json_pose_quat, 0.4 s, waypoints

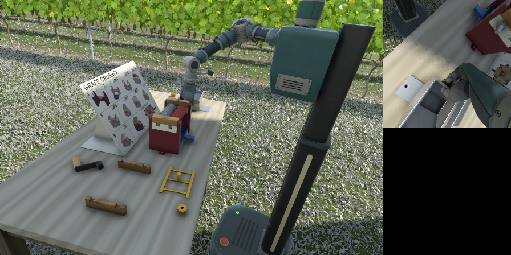R 517 -149 835, 18 -52 -84, -28 79 -55, 0, tips 17 39 123, 22 52 126, 5 52 125, -12 52 121, -27 50 109. Base. Camera 4 902 1325, 37 -79 -48, -88 -47 8
{"arm": {"position": [0.517, -0.149, 0.835], "rotation": [0.048, -0.162, 0.944, -0.281], "gripper": 0.000, "thumb": [0.017, 0.039, 0.123], "index": [0.022, 0.052, 0.126], "middle": [0.005, 0.052, 0.125], "ring": [-0.012, 0.052, 0.121], "little": [-0.027, 0.050, 0.109]}, "base": [0.000, 0.000, 0.000]}

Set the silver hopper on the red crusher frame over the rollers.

{"arm": {"position": [0.533, -0.069, 0.959], "rotation": [0.102, -0.338, 0.898, -0.262], "thumb": [0.018, 0.061, 0.114], "index": [0.019, 0.033, 0.118], "middle": [0.005, 0.045, 0.121], "ring": [-0.012, 0.049, 0.120], "little": [-0.027, 0.049, 0.109]}}
